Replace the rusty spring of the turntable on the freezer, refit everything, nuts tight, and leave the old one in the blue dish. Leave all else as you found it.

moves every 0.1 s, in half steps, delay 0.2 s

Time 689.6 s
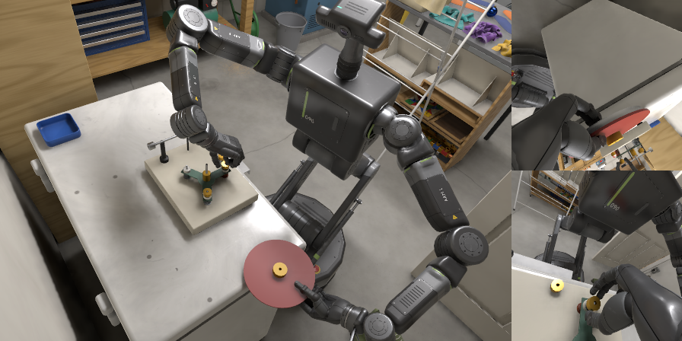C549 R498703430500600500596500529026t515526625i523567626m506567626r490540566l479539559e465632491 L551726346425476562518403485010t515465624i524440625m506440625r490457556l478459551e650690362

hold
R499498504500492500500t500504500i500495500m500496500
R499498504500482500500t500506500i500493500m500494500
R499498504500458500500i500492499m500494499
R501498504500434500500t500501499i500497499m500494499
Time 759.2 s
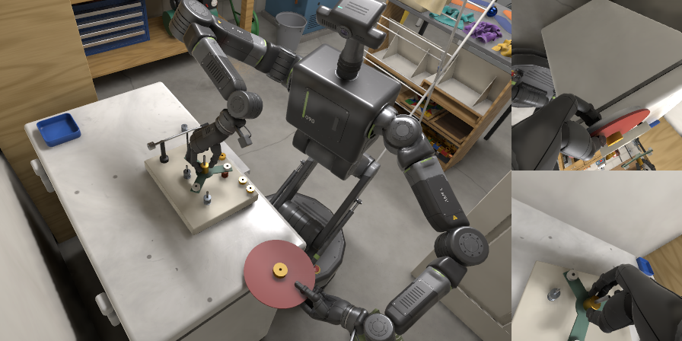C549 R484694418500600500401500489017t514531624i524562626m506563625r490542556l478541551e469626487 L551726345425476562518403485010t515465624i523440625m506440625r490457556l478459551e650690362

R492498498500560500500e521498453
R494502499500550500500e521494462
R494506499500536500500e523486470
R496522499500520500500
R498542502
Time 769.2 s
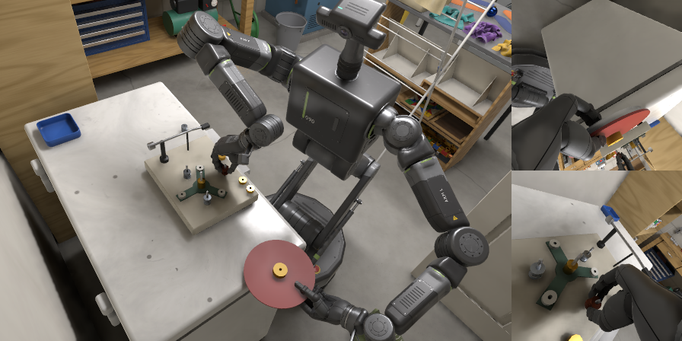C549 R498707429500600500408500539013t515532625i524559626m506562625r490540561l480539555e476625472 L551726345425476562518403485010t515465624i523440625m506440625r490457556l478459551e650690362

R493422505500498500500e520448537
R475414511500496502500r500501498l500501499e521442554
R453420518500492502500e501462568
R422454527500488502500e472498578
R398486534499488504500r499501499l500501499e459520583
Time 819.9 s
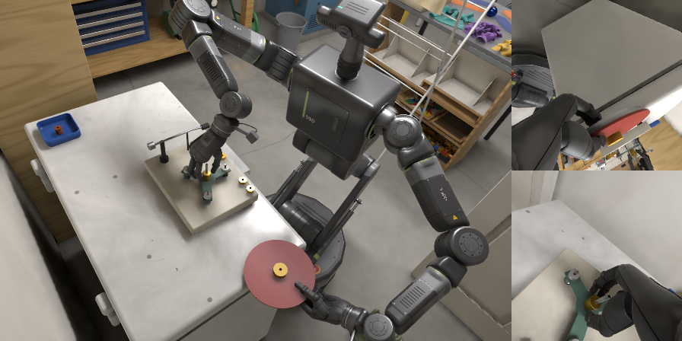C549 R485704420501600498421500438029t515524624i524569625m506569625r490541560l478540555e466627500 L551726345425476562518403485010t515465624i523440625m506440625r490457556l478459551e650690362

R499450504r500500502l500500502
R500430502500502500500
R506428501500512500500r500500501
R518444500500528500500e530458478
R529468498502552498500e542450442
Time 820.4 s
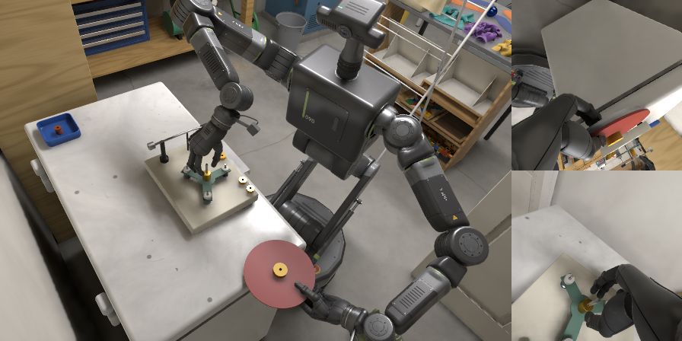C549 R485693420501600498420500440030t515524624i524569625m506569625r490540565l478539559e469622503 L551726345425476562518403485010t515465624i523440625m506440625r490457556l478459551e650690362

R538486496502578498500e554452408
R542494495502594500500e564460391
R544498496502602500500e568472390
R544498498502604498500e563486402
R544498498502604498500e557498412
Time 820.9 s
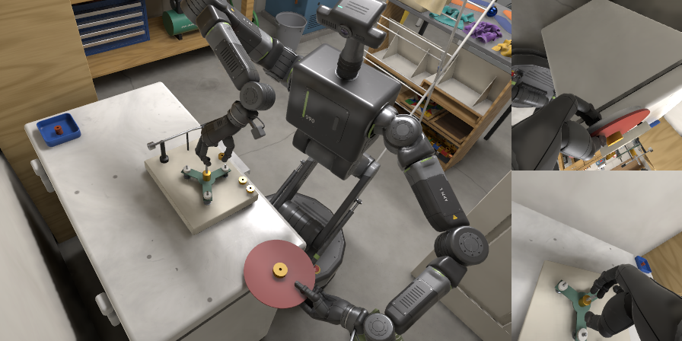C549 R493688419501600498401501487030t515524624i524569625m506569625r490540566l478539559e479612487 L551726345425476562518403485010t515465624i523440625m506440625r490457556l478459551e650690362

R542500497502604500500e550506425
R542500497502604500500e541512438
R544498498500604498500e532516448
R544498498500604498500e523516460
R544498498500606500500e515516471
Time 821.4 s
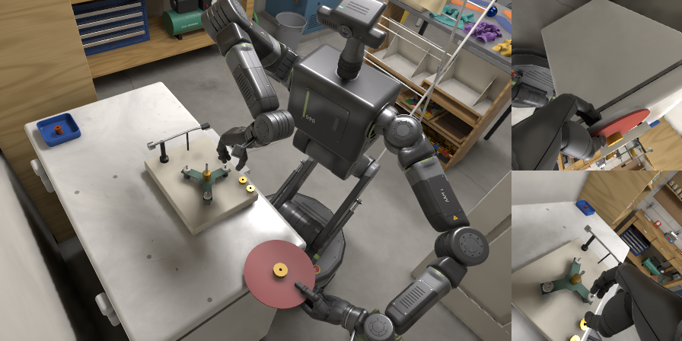C549 R505688417500600499438501578030t515524624i524569625m506569625r490540566l478539559e495612463 L551726345425476562518403485010t515465624i523440625m506440625r490457556l478459551e650690362

R544500498500604500500e498518481
R539506499500604498500e468532495
R533516499500606498500e443546507
R522528501500600498500e428556520
R510536502500592500500e427554531
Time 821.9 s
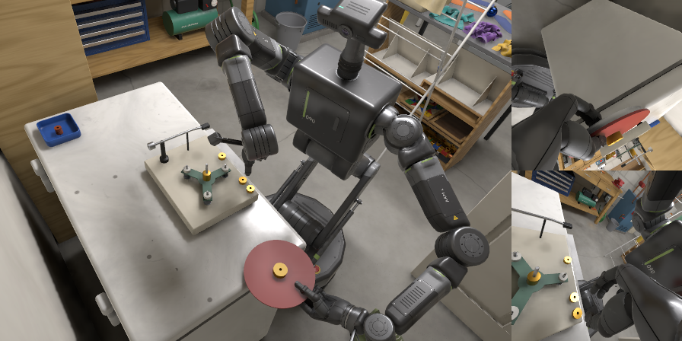C549 R515688415500600499518501598030t515524624i524569625m506569625r490540566l478539559e494616460 L551726345425476562518403485010t515465624i523440625m506440625r490457556l478459551e650690362

R503542505500574500500
R501544504498548498500
R501544504498524500500
R501542504
R499532504
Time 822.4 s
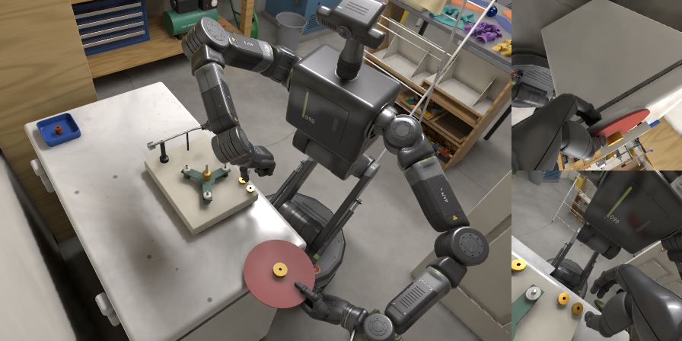C549 R518699415500600500579500561030t515524624i524569625m506569625r490540566l478539559e479628466 L551726346425476562518403485010t515465624i523440625m506440625r490457556l478459551e650690362

R500516502
hold
hold
hold
hold
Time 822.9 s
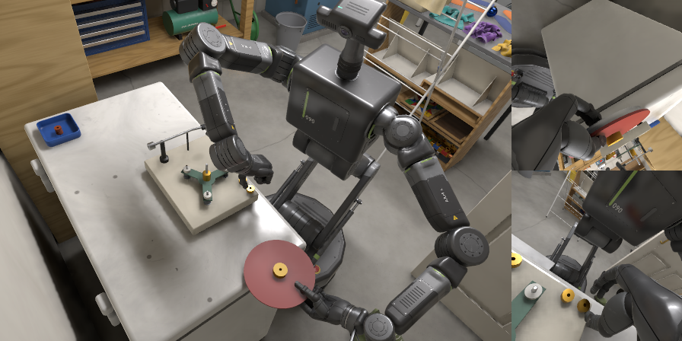C549 R518705415500600500580500560030t515524624i524569625m506569625r490540566l478539559e479630465 L551726345425476562518403485010t515465624i523440625m506440625r490457556l478459551e650690362

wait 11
R498516508
R498534510
R498540508
R499532504
R499518504
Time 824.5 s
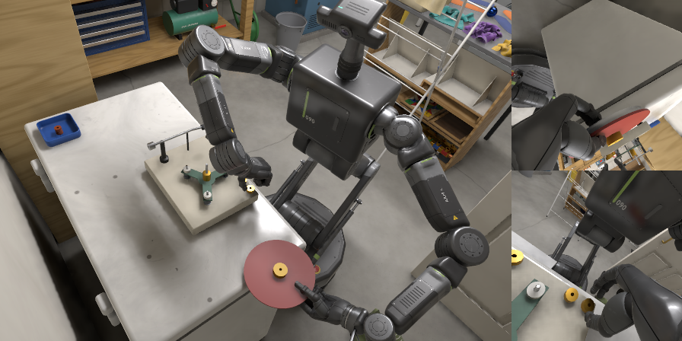C549 R518710416500600500580500560030t515524624i524569625m506569625r490540566l478539559e478631465 L551726345425476562518403485010t515465624i523440625m506440625r490457556l478459551e650690362

hold
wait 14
Rm500499500
Rt500504500i500496500m500495500
hold
Ri500496500m500495500
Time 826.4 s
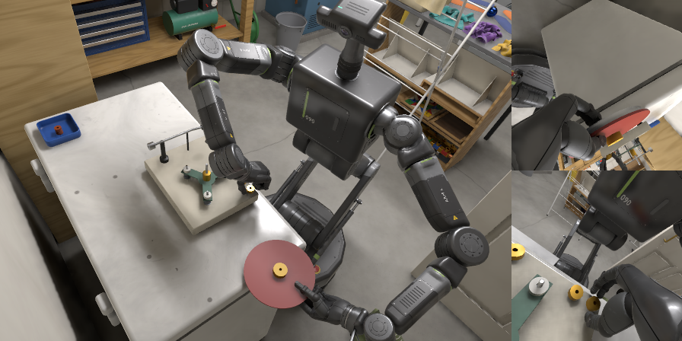C549 R518713416500600500580500560029t515524624i524569625m506568625r490540566l478539559e477634464 L551726345425476562518403485010t515465624i523440625m506440625r490457556l478459551e650690362

Rt500503500i500496500m500495500
Ri500496501m500495500
Rt500498500i500496500m500500499
Ri500495500m500501499
Ri500493499
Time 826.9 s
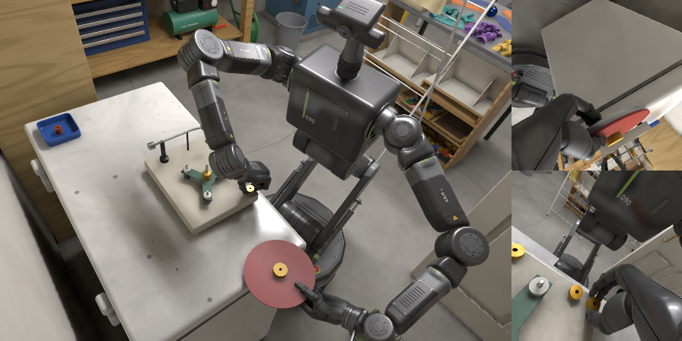C549 R518713416500600500580500560019t515528624i524562626m506562626r490540566l478539559e477634464 L551726345425476562518403485010t515465624i523440625m506440625r490457556l478459551e650690362

Rt500503500i500499500m500499500
Rt501508499i499499499m500496499r500500498l500500499
Rm500497499r500500497l501500497
Ri499497499m500497500
R502486502t500506499i499496499m500496499r500500497l501500497
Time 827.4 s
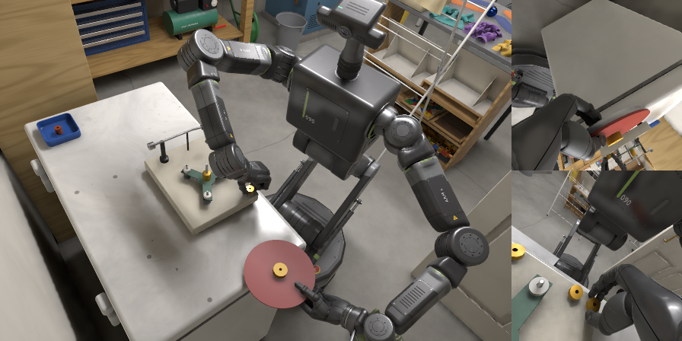C549 R518713416500600500580500560018t515528624i524560626m506562625r490540565l478539559e477634464 L551726345425476562518403485010t515465624i523440625m506440625r490457556l478459551e650690362

R502466502t500507499i499495499r500500497
R499450504500496500500t500508498l500500498
R499446504500488500500r500500497l500500498
R500448502500464500500l500501498e510496490
R500452502500436500500e521504470
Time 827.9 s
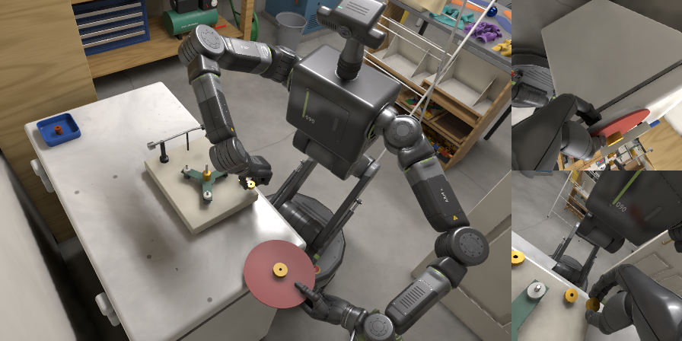C549 R518705416500600500578500563017t515528624i523559626m507561625r490540560l479539555e478630465 L551726345425476562518403485010t515465624i523440625m506440625r490457556l478459551e650690362

R494460501500414500500m499496498r500501498l500501498
R488464497500400500500t500510498i500495498m499495498e547486457
R479472493500392500500t500511497e545484463
R469482491500390500500i499494498m500495498r499501499l500501499e533492473
R461492489500390502500t501511497i499495498e523486489
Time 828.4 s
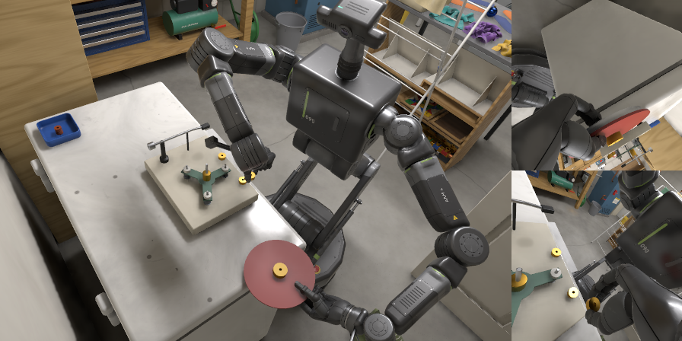C549 R516696415501600500523500597017t515528624i524559625m506561625r491541558l479541552e484629459 L551726345425476562518403485010t515465624i523440625m506440625r490457556l478459551e650690362

R459498489500390502500m500494498r499501499e529464500
R459498489500390502500e517460514
R460498487500390502500e494474527
R460498487498392500500r500502499e475486537
R460498487498392500500e465490547
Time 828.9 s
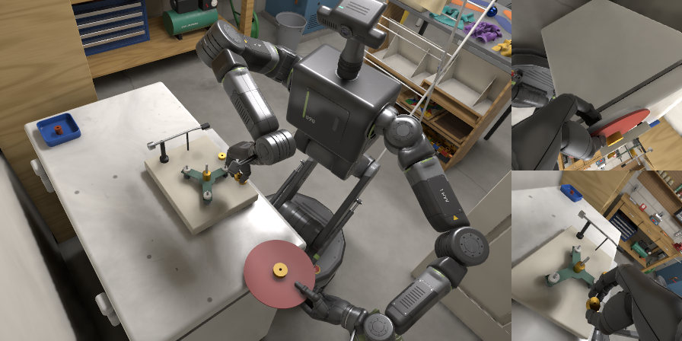C549 R507694411500600500431500573016t515528624i524559625m506561625r490542556l478542551e490623457 L551726345425476562518403485010t515465624i524440625m506440625r490457556l478459551e650690362

R459498489498390500500e456494560
R461498489500390500500
R463498490500390500500e430526582
R465498490498390500500e430536591
R467500490498390500500
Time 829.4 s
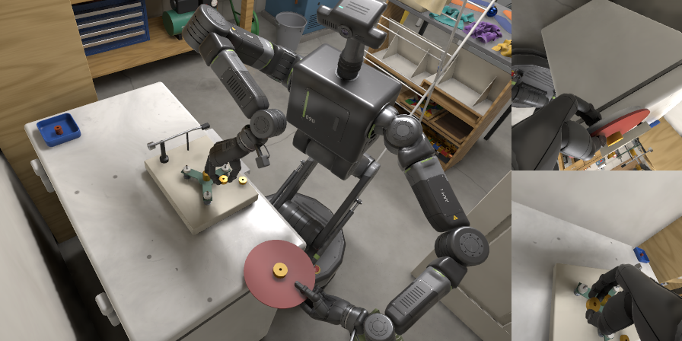C549 R496694407501600501401501484016t515528624i524559625m506561625r490543556l478542551e480621471 L551726345425476562518403485010t515465624i524440625m506440625r490457556l478459551e650690362

R473498492498392500500
R479498495498394500500
R482498496496402499500
R484498496497416497500e476540550
R486498497497440497500e487524530
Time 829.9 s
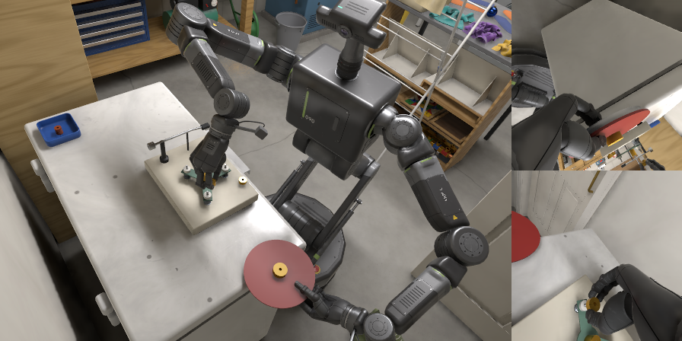C549 R489694404499600501457501410016t515528624i524559625m506561625r490543556l478542551e464632494 L551726345425476562518403485010t515465624i524440625m506440625r490457556l478459551e650690362

R492498500498464500500e493516513
R498496502498484500500 Lt508454472
Rt500507498i499497499m500495498
hold
hold
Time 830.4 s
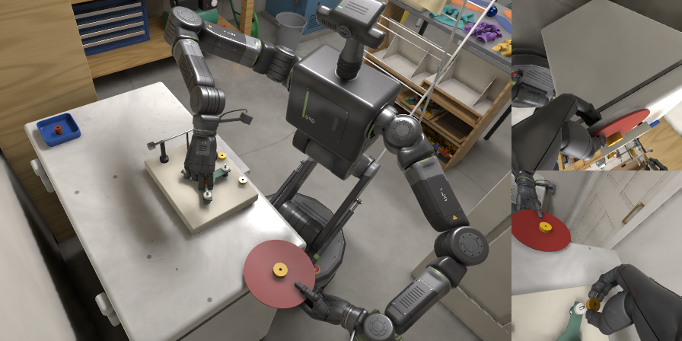C549 R487694403500600499495499400016t515528624i524559625m506561625r490543556l478542551e461638502 L551726345425476562518403485010t515465624i524440625m506440625r490457556l478459551e650690362

hold
hold
hold
R499498504
hold
Lt507454472
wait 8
Ri500498500
hold
hold
hold
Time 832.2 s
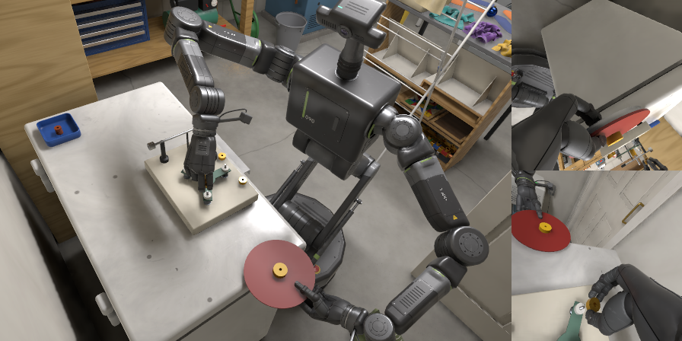C549 R487694403500600499494499400017t515528624i524559625m506561625r490543556l478542551e461639502 L551726345425476562518403485010t515465624i524440625m506440625r490457556l478459551e650690362

hold
hold
R503512503499500504500
R506524501499500506500
R504526501499500506500
R502520502499500504500
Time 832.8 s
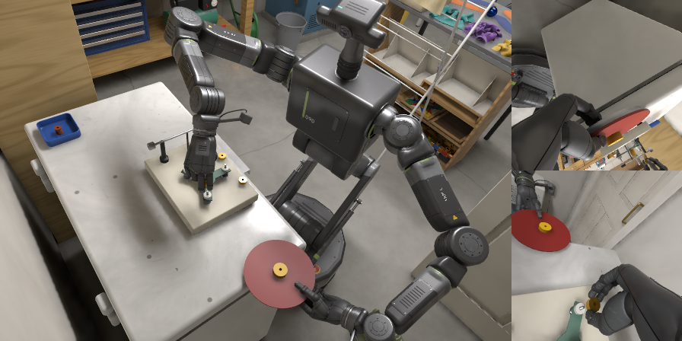C549 R487696403499600499494499400017t515528624i524559626m506561625r490543556l478542551e461639501 L551726345425476562518403485010t515465624i524440625m506440625r490457556l478459551e650690362

R502516502
R502512502 Li494530483
hold
R499500504
hold
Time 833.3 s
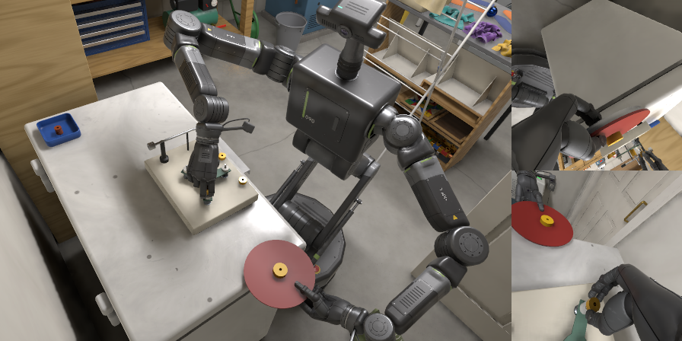C549 R488701403497600499494499400017t515528624i524559626m506561625r490543556l478542551e460641500 L551726345425476562518403485010t515465624i524440625m506440625r490457556l478459551e650690362

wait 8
Rt501508499i499497499
hold
hold
hold
hold
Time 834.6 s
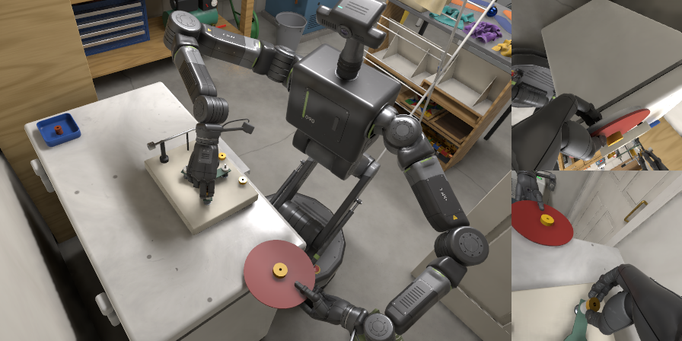C549 R487701403497600499494499400017t515528625i524559626m506561625r490543556l478542551e460641500 L551726345425476562518403485010t515465624i524441625m506440625r490457556l478459551e650690362

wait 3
R499504506501500496500
R496510507504502493500
R497508505501508494500
R499504506500518498500
R499500506500542500500t500508497i499495498m500493496
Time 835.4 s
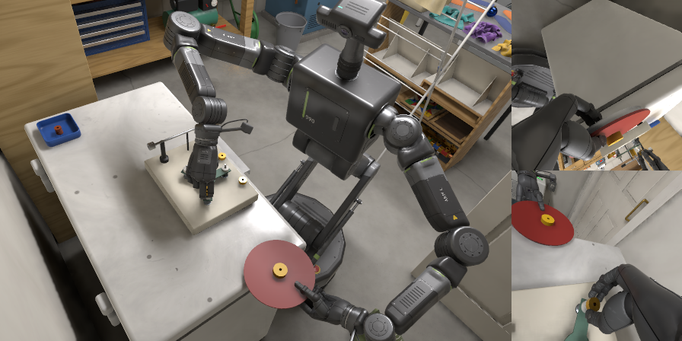C549 R487702403499600500494500400017t515528625i524559626m506562625r490543556l478542551e460642500 L551726345425476562518403485010t515465624i524441625m506440625r490457556l478459551e650690362

R499500506502566500500t500507498m500493497
R501500504502590500500t500508498e522466441
R501500504500604502500t500509498i499494498m500492497
R501500506500610502500
R501500506502610502500e547472402
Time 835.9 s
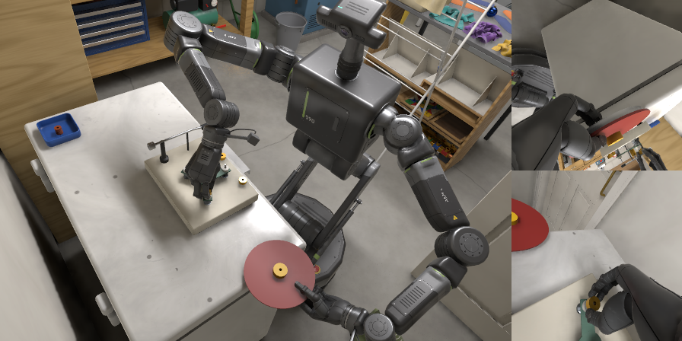C549 R487703403501600501452501412017t515529624i524560625m506562625r490543556l478542551e462638494 L551726345425476562518403485010t515465624i524441625m506440625r490457556l478459551e650690362

R501498504502612500500
R501498504502612502500
R503500507502612502500e550504415
R503500507502610502500e556494425
R503498505500608500500
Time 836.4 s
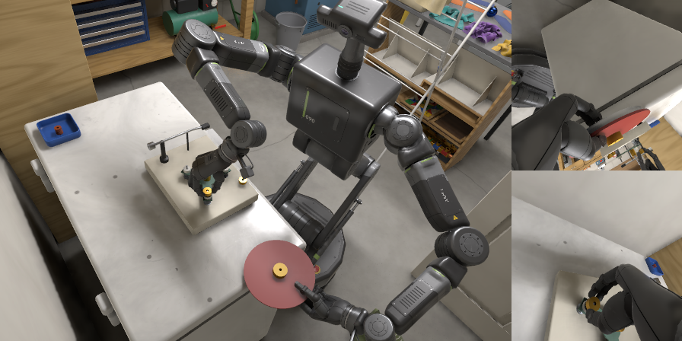C549 R487703403500600500400500502017t515529624i524560625m507562625r490543556l478542551e476633467 L551726345425476562518403485010t515465624i524441625m506440625r490457556l478459551e650690362

R503498505500608500500 Li494531483
R503498505500610500500
R503498503500610500500e522534458
R502498502500610500500
R502498502500610500500
